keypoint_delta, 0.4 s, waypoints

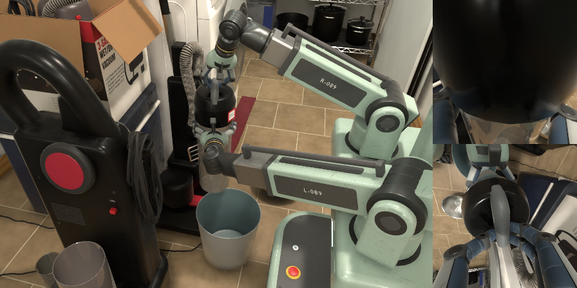R -9 557 1009, -21 91 36, -98 -22 -4, 17, tips 0 -21 144, 12 13 146, -12 12 146. L -9 721 1006, -1 17 99, 100 1 1, 120, tips 0 71 146, 12 -67 146, -12 -67 146. Camera 1313, 0 63 78, 100 0 0

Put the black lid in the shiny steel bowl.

R500490500487497499515504500t500533482i500472485m500475487 L500500500484499500514500500t500460505i500539502m500539502
